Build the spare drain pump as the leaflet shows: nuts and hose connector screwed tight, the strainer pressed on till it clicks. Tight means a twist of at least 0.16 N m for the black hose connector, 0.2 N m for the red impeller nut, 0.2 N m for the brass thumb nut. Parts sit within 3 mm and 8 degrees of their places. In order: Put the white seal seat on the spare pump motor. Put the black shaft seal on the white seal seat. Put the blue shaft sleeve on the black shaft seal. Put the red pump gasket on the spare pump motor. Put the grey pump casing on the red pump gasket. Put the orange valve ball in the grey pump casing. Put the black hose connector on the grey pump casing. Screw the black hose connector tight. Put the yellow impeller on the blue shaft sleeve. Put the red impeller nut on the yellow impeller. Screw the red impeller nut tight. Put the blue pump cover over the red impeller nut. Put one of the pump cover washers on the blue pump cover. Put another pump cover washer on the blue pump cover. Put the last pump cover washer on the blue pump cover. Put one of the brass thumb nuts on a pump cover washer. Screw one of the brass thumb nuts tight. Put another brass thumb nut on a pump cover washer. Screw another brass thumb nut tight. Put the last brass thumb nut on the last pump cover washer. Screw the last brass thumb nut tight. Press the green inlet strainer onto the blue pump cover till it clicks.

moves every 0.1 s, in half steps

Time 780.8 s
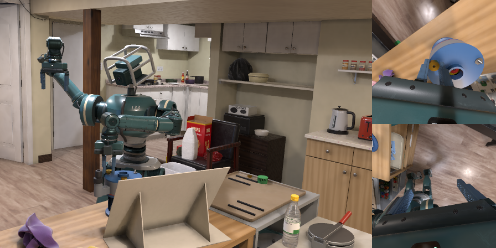C511 R344552702500600499402500521110e318528766 L428625615500600500600500495024e488580659

L498506500500608500500
L500506500500602500500
L500506500500564500500
L500506500500524500500
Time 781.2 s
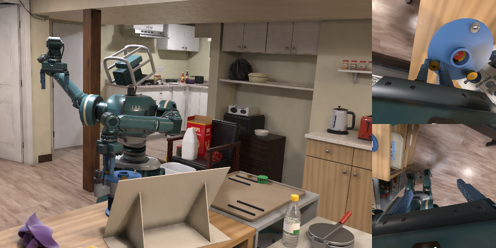C511 R344552702500600499402500521110e318528766 L428625615500600500576500435024e488580659

hold
hold
L500500500
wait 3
L500502500500456500514
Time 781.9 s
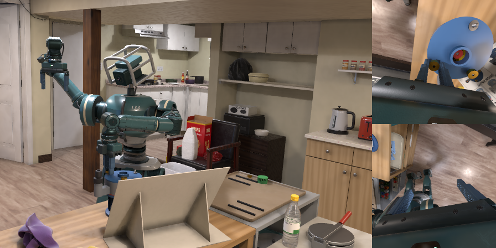C511 R344552702500600499402500521110e318528766 L428625615500600500575500434024e488580659

L500504500500410500511
L500504500500392500500
L500502500502392500500
L500500500502392500500
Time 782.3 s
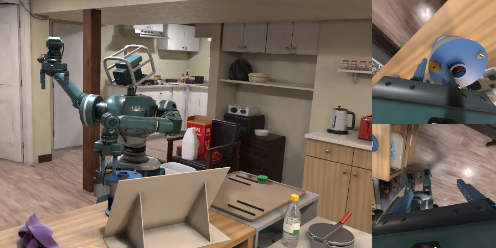C511 R344552702500600499402500521110e318528766 L428626615500600500600500500035e488580659

L500500500500392500500
L500498500500390500500
L500498500500390500500
L500500500501392502500
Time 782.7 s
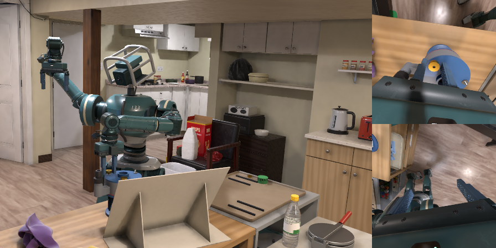C511 R344552702500600499402500521110e318528766 L428625615500600500569500572035e488580659

L500500500501392502500
L500500500500390500500
L500500500500394500500
L498500500500422500500
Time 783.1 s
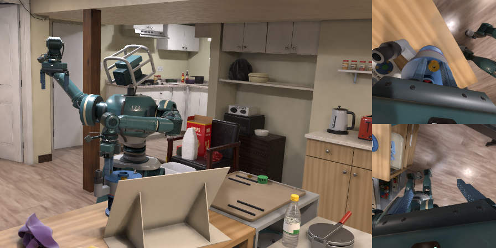C511 R344552702500600499402500521110e318528766 L428626616500600500497500600035e489580659

L500500500500448500500
L500500500500462500500
L500500500500464500500
L500500500502464500500
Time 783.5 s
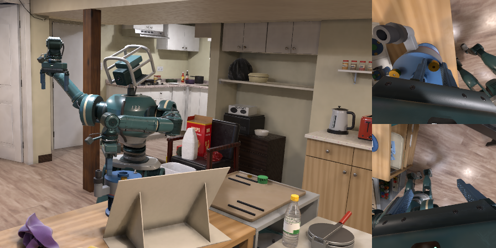C511 R344552702500600499402500521110e318528766 L428625615500600500464500593035e488580659

L500500500502464500500
L500500500500464500500
L500500500500466500500
L500500500500466500500
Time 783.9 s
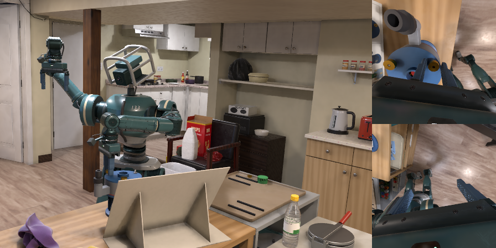C511 R344552702500600499402500521110e318528766 L428625615500600500440500580035e488580659

L500500500500464500500
L500500500500464500500
L500500500500460500500
L500500500500434500500
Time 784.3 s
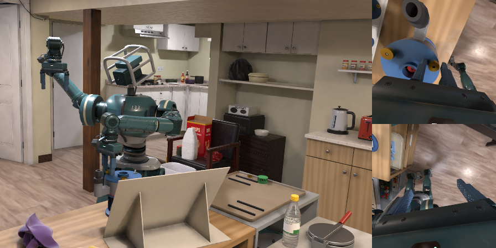C511 R344552702500600499402500521110e318528766 L428625615500600500420500560035e488580659

L500500500500412500500
L500498500502424500500
L500498500502448500500
L500500500500462500500
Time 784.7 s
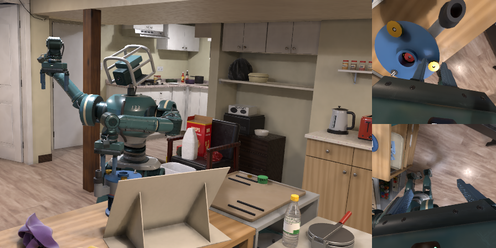C511 R344552702500600499402500521110e318528766 L428625615500600500401500512035e488580659

L500500500500464500500
L500500500500466500500
L500500500500460500500
L500500500500434500500
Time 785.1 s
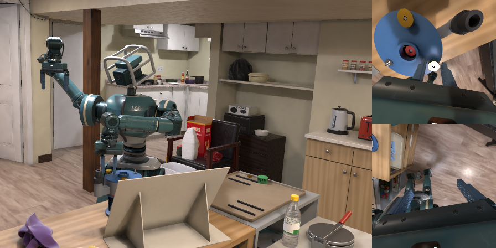C511 R344552702500600499402500521110e318528766 L428625615500600500401500484035e488580659

L500500500500408500500
L500500500502394500500
L500500500502392500500
L500500500502390500500
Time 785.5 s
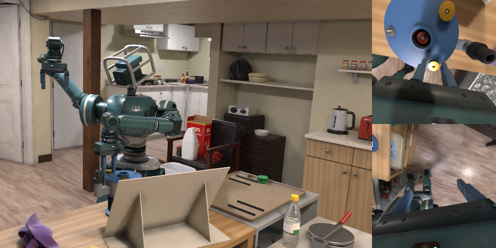C511 R344552702500600499402500521110e318528766 L428625615500600500437500422035e488580659

L500500500500392500500
L500500500500392500500
L500500500500398500500
L500500500502436500500
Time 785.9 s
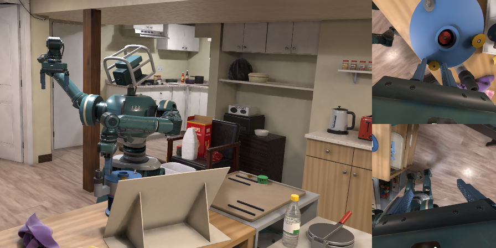C511 R344552702500600499402500521110e318528766 L428625615500600500511500401035e488580659

L500500500502476500500
hold
L500500502500500500481
hold
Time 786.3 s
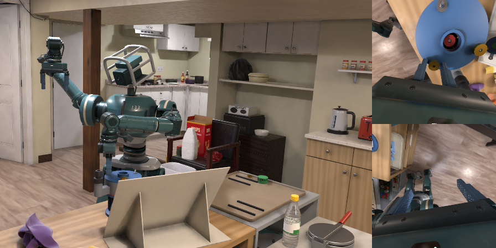C511 R344552702500600499402500521110e318528766 L428625616500600500522500402029e488580659

hold
hold
L500500500500504500500
L500500500500516500500
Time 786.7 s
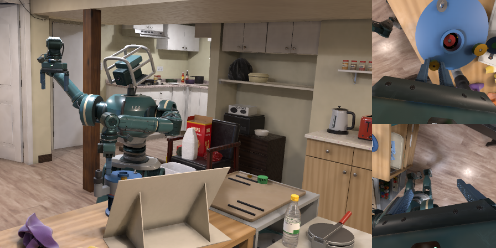C511 R344552702500600499402500521110e318528766 L428625615500600500521500402024e488580659

L500500500500528500490
L500500500500536500500
L500500500500536500500
L500500500500536500500
